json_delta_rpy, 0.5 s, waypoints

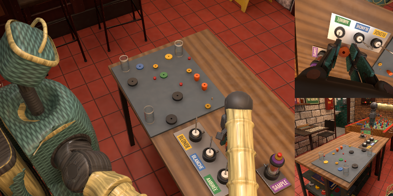R 541 -423 1074, 1 1 -100, 24 97 2, 25. Base. Camera -53 -792 2124, 37 54 -76, 77 -63 -7

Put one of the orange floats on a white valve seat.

{"arm": {"position": {"x": -17.9, "y": -21.1, "z": -17.7}, "rotation": {"roll": -0.9, "pitch": 0.3, "yaw": 0.0}, "grip": 0.15}}
